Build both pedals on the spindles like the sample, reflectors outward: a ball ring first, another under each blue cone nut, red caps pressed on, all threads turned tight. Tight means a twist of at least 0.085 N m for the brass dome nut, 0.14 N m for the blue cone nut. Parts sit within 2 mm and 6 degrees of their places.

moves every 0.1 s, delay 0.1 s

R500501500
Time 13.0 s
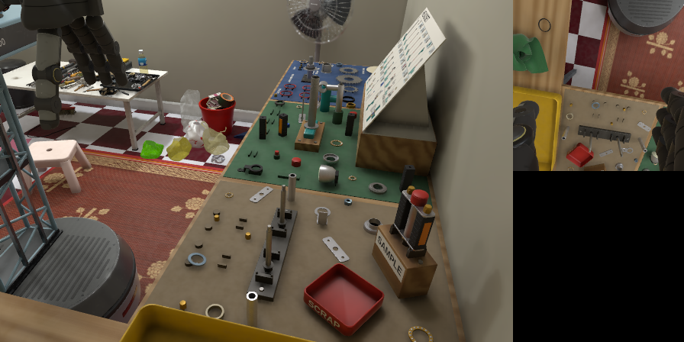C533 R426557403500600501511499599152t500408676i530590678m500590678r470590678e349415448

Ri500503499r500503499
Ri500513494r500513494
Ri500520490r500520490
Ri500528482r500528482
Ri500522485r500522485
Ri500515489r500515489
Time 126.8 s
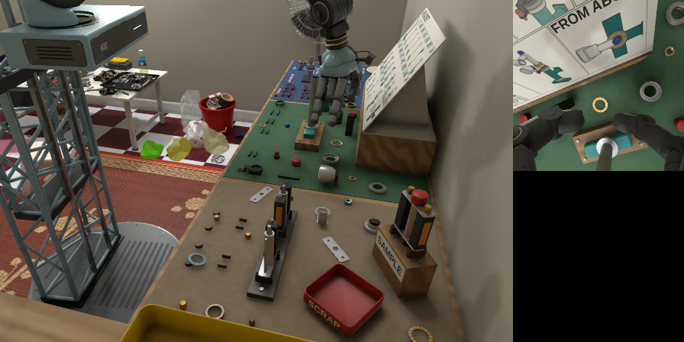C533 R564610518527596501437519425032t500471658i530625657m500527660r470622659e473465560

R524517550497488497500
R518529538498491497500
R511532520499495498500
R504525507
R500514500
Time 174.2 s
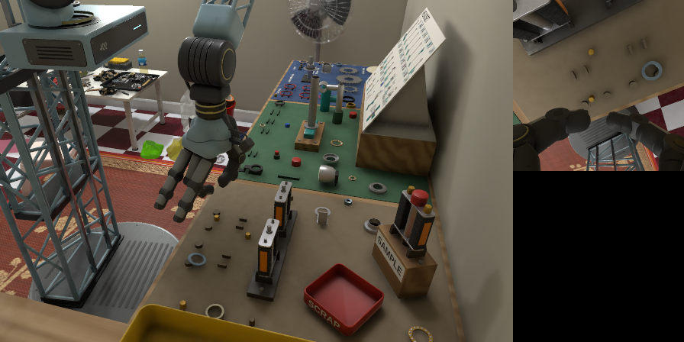C533 R476620424500600500434500425018t500478658i530624657m500520660r470625657e498475509

R496535512500534500500e508522498
R497535508501522500500e509524495
R499528504500510500500
R499516501
R499507500500500500500
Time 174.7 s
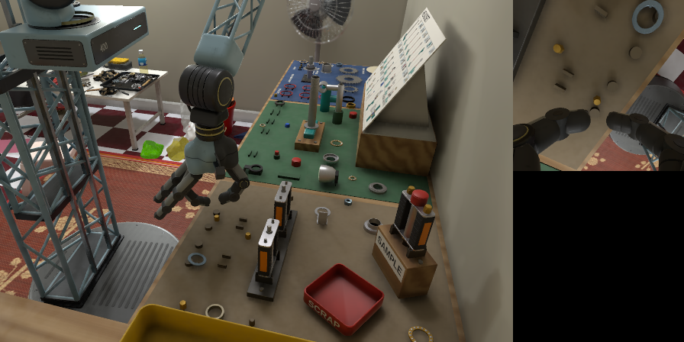C533 R474636431500600500403500476018t500478658i530624657m500520660r470625657e502486508

hold
hold
hold
hold
R500500500
hold
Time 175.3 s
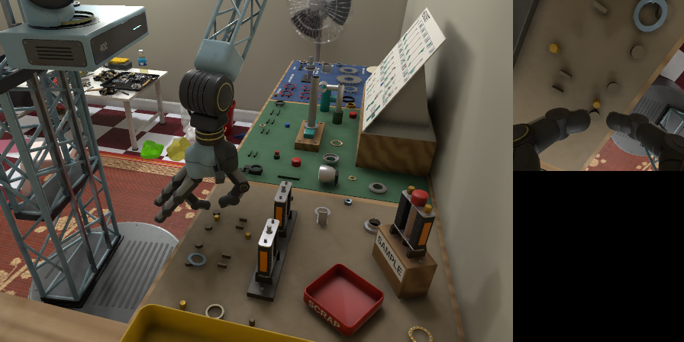C533 R474637431500600500403500476018t500478658i530624657m500520660r470625657e502487507

R500500500
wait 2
R500514499
R501525499
R501527499e506523495
R501520499e505517500
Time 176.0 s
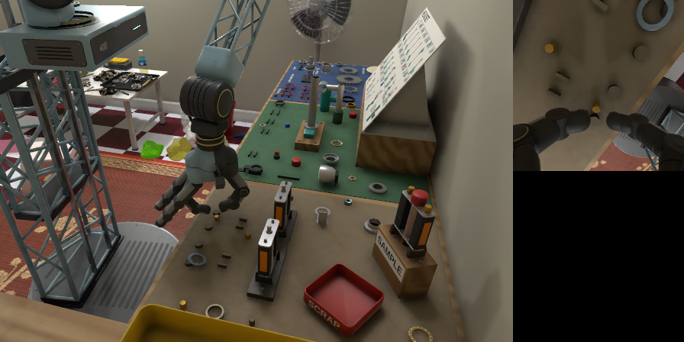C533 R474642430500600500403500476018t500478658i530624657m500520660r470625657e503491506

R499512500
R500505500
hold
hold
Rt500503500m500497500
Rt500505500m500495500
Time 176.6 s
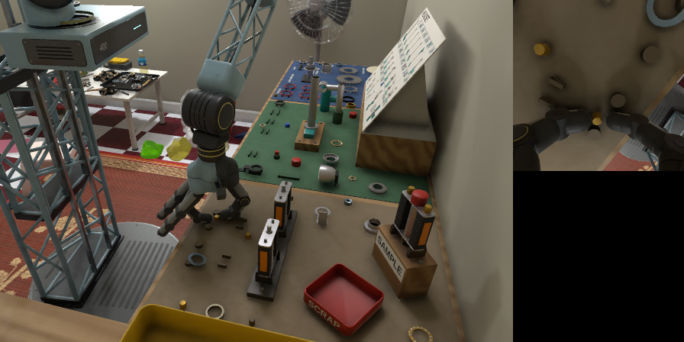C533 R474647430500600500403500476018t500478658i530624657m500519660r470625657e505496505

hold
Rt500504500m500496500
Rt500498500m500500501
Rt500499500i500498502m500498499r500499501
Rt500500499i500494505m500497498r500495504
Rt500502500i500493506r500493506
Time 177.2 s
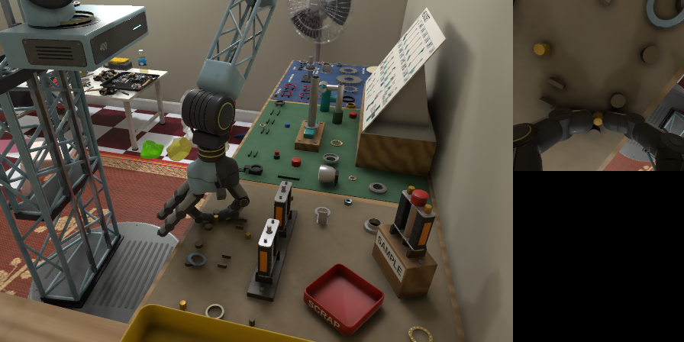C533 R474647430500600500403500476010t500481657i530624657m500515660r470625657e505496505

Ri500493506m500497499r500493506
Rt500501500i500493506r500492506
Rt500501500i500495504r500494504
Ri500498502r500497502
Rr500496503
